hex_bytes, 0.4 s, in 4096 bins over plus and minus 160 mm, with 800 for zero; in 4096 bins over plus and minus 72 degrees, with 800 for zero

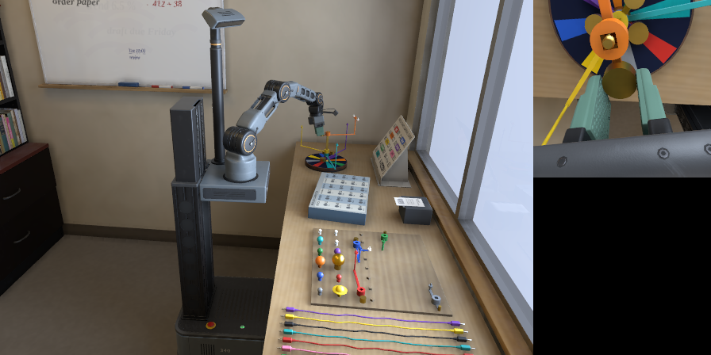R 292 705 2219, 20 98 2, 10 0 -99, 28. Base. Camera 896, 0 40 92, 100 -1 0

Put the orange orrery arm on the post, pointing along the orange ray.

78E7F9A01800800800FEF800800800
